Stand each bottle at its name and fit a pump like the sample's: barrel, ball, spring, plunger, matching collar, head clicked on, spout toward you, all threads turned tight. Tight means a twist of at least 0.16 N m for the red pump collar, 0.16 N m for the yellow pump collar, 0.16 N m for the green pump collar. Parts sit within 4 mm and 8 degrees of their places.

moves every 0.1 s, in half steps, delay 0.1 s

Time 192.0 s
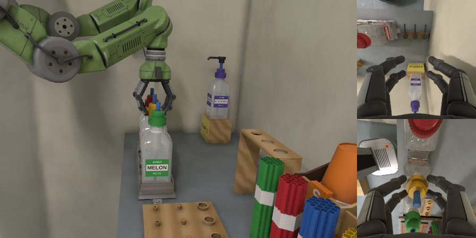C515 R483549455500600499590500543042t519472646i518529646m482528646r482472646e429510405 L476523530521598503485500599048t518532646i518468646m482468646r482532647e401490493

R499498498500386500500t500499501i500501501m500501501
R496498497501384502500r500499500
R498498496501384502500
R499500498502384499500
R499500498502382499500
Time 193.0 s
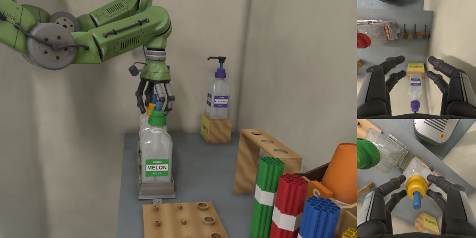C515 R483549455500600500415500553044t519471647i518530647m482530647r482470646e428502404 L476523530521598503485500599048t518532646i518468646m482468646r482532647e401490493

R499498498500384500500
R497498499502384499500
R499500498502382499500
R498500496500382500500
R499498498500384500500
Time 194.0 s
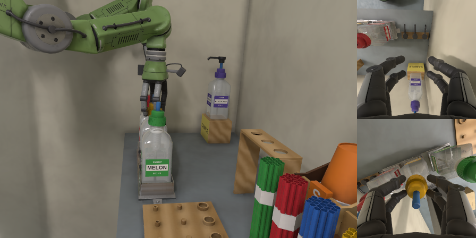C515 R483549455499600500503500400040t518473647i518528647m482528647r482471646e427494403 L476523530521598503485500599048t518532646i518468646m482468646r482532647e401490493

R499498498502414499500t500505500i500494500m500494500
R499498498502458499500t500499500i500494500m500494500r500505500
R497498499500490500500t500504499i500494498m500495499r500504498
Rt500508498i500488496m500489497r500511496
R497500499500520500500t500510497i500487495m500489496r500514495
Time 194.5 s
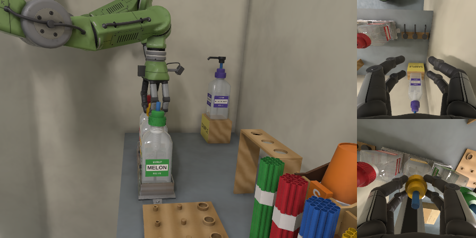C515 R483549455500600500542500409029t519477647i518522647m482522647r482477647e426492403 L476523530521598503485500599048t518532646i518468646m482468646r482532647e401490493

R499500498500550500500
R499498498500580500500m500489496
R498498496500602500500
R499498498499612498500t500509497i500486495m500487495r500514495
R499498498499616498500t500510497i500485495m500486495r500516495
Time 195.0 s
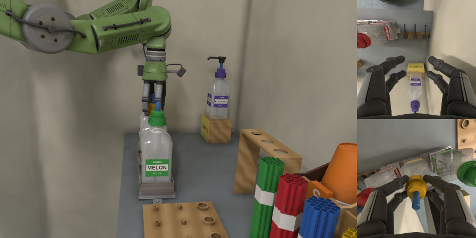C515 R483549455500600500469500405028t519478646i518522646m482522646r482478646e427496403 L476523530521598503485500599048t518532646i518468646m482468646r482532647e401490493

R497500499500616500500t500511496i500483494m500484494r500517494
R497500499500616500500m500485495
R499498498500616500500
R499498498500616500500
R499498498500616500500
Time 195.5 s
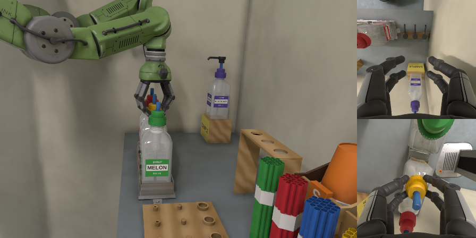C515 R483549455500600500402500481028t519478646i518522646m482522646r482478646e427501404 L476523530521598503485500599048t518532646i518468646m482468646r482532647e401490493

R497500499500616500500
R499500498500614500500
R499498498500616500500
R499498498500616500500
R496500497500616500500
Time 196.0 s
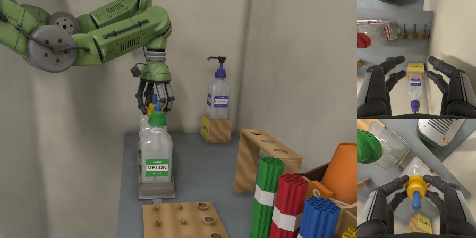C515 R483549455500600500436500577028t519478646i518522646m482522646r482478646e428506404 L476523530521598503485500599048t518532646i518468646m482468646r482532647e401490493

R497500499500616500500
R499498498500616500500
R499498498500616500500
R499498498500616500500
R498500496500616500500
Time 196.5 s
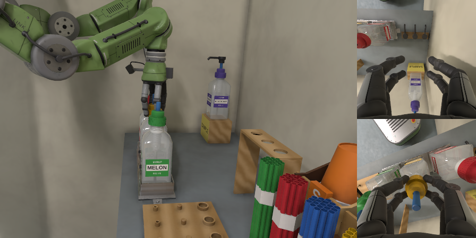C515 R483549455500600500537500593028t519478646i518522646m482522646r482478646e429510405 L476523530521598503485500599048t518532646i518468646m482468646r482532647e401490493

R498500496500614500500
R497498499500616500500
R497498499500616500500t499510497i501484495r501516495
R499498498500616500500t500505499i500492498m500493498r500508498
R499500498500616500500t501500500i500500501m500500501r500500501
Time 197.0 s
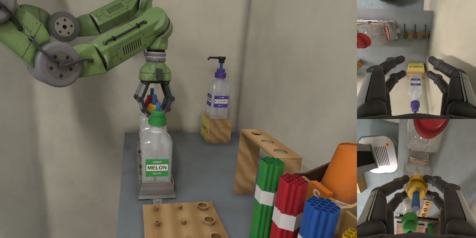C515 R483550455500600500599500513028t519478646i518522647m482522646r482478646e430513406 L476523530521598503485500599048t518532646i518468646m482468646r482532647e401490493

R499500498500586500500t500499500i500501500m500501500r500499500
R496500497500540500500t500499500i500501500m500501500r500499500
Rt500498499i500502499m500502499r500498499
Rt500497499i500503499m500503499r500497499
R499498498t500494500i500507500m500506500r500494500
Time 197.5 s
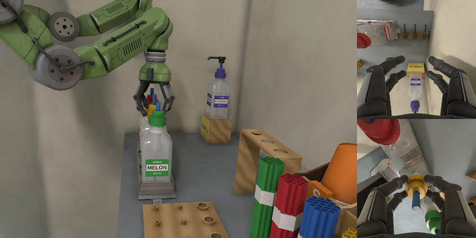C515 R483550455500600500597500474034t519475646i518525646m482525646r482475646e430514406 L476523530521598503485500599048t518532646i518468646m482468646r482532647e401490493

R499498498500500500500t499496501i500507500
Ri500504500
R499498498500494500500i500501500m500501500
R499496498500466500500t500499500
R499496498500436500500
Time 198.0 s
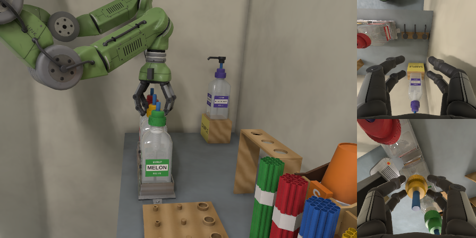C515 R483550455500600500599500484044t518471647i518530647m482530646r482470647e430514406 L476523530521598503485500599048t518532646i518468646m482468646r482532647e401490493

R499498498500410500500
R497498499500394500500
R497498499500388500500
R498498496500388500500
R499498498502388499500
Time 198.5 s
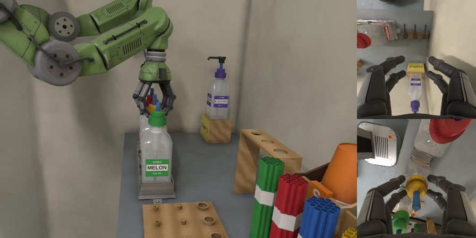C515 R483549455500600499571500570045t518470647i518530647m482530646r482470647e429511406 L476523530521598503485500599048t518532646i518468646m482468646r482532647e401490493

R499500498500386500500
R499500498500386500500
R499498498500388500500
R498498496500388500500
R497498499500386500500
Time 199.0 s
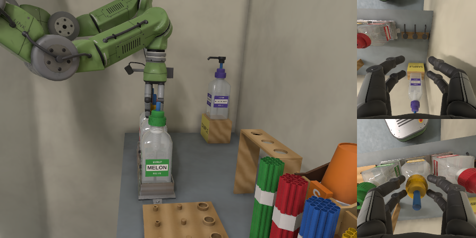C515 R483549455500600500475500597045t518470647i518530647m482530646r482470647e428508405 L476523530521598503485500599048t518532646i518468646m482468646r482532647e401490493

R497500499500386500500
R499498498500386500500
R499498498500386500500
R499498498500388500500
R496500497500388500500
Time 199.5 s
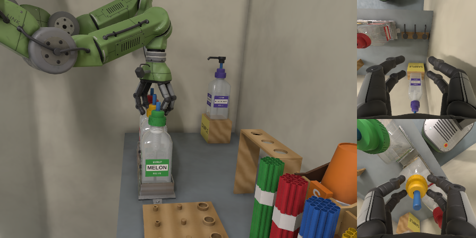C515 R483549455500600500404500527045t518470647i518530647m482530646r482470647e428505404 L476523530521598503485500599048t518532646i518468646m482468646r482532647e401490493

R499498498500386500500
R499498498500386500500
R499498498502388499500
R496500497502386499500
R499498498500386500500
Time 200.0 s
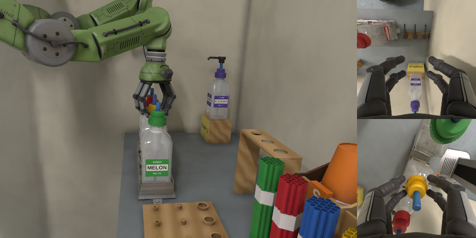C515 R483549455500600500429500430045t518470647i518530647m482530646r482470647e427501403 L476523530521598503485500599048t518532646i518468646m482468646r482532647e401490493

R499498498500386500500
R497498499500386500500t500503500i500497500m500497500r500504500
R497500499500386500500t500509500i500491500m500491500r500509500
R499500498500398500500t500502500i500497500m500497500r500503500
R498498496500438500500t500506499i500491498m500491498r500509498
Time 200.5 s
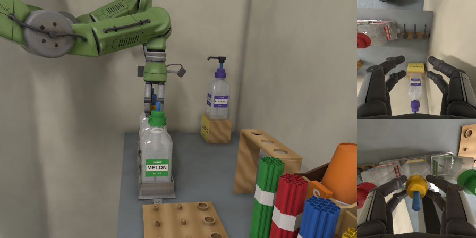C515 R483549455500600500522500402034t518475647i518525647m482524646r482476647e427496403 L476523530521598503485500599048t518532646i518468646m482468646r482532647e401490493

Rt500504500i500497500m500497500r500504500e499484498 Le503502501
Ri500501500m500496500r500501500
R499498498502508499500t500502499i500495499m500496499r500505499
R497500499502534499500t500506497i500487496m500489496r500511496
R497500499500564500500t500510496i500481494m500483494r500517494
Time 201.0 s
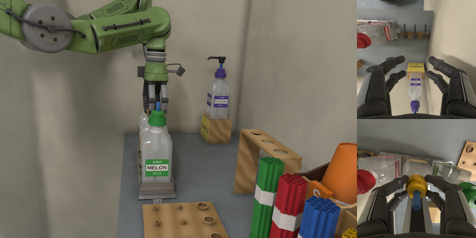C515 R483549455500600500522500402031t519477646i518523646m482522646r482477646e426495403 L476523530521598503485500599048t518532646i518468646m482468646r482532647e401490493

R499500498500590500500t500511496i500484495m500485495
R499498498500608500500
R499498498500616500500
R499498498500616500500
R499500498500616500500
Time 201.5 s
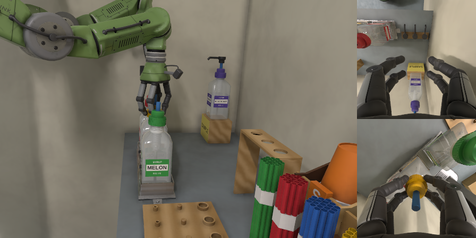C515 R483550455500600500433500426029t519477646i518522646m482521646r482478646e427499403 L476523530521598503485500599048t518532646i518468646m482468646r482532647e401490493

R497498499500616500500
R497498499500618500500
R499498498500616500500
R499500498500616500500
R499500498500616500500
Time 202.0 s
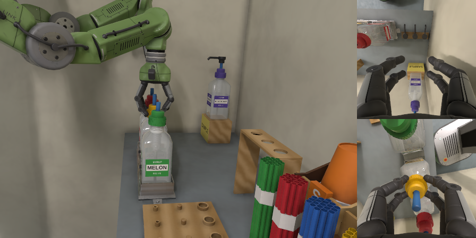C515 R483550455500600500403500523029t519477646i518522646m482521646r482478646e427504404 L476523530521598503485500599048t518532646i518468646m482468646r482532647e401490493

R499500498500616500500
R499498498500616500500
R499498498500616500500
R497500499500616500500
R496500497500616500500
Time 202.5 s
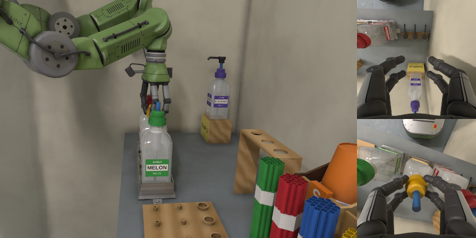C515 R483550455500600500473500596029t519477646i518522646m482521646r482478646e428508405 L476523530521598503485500599048t518532646i518468646m482468646r482532647e401490493

R497498499500616500500
R499500498500616500500
R499500498500616500500
R499498498500616500500
R498498496500616500500
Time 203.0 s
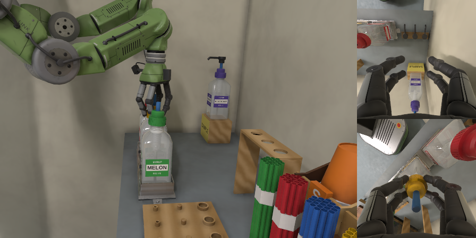C515 R483550455500600500572500570029t519477646i518522646m482521646r482478646e429512405 L476523530521598503485500599048t518532646i518468646m482468646r482532647e401490493

R498500496500616500500
R497500499500616500500
R497498499500616500500
R497498499500606500500
R499498498500566500500
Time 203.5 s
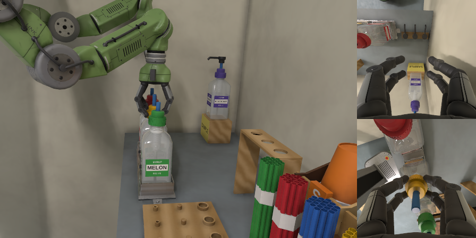C515 R483550455500600500597500475028t519478646i518521646m482521646r482480646e430514406 L476523530521598503485500599048t518532646i518468646m482468646r482532647e401490493

hold
hold
Rt500509497i500487495r500513495
R499498498500504500500t500504499i500493498m500493498r500506498
R499498498500502500500t500499500i500500501m500500501r500500501
